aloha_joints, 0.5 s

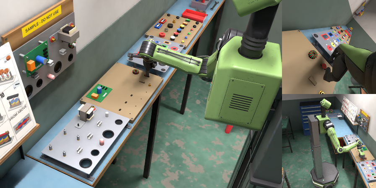R joints 7 39 97 -104 79, 415 -489 28, -10 -3 -99, 8 -100 2, 17, tips 17 24 106, 17 69 107, 6 43 74, -10 40 66. Torso joints 721. Base. Camera 186 877 1011, 14 -76 -63, -97 -25 8
[0.114, 0.682, 1.699, -1.822, 1.374, 0.18, 0.017, 0.024, 0.106, 0.017, 0.069, 0.107, 0.006, 0.043, 0.074, -0.010, 0.040, 0.066, 0.721, 0.000, 0.000, 0.000]

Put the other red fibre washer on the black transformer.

[0.057, 0.672, 1.683, -1.663, 1.284, 0.18, 0.017, 0.024, 0.106, 0.016, 0.069, 0.108, 0.006, 0.043, 0.074, -0.010, 0.040, 0.066, 0.721, 0.000, 0.000, 0.000]
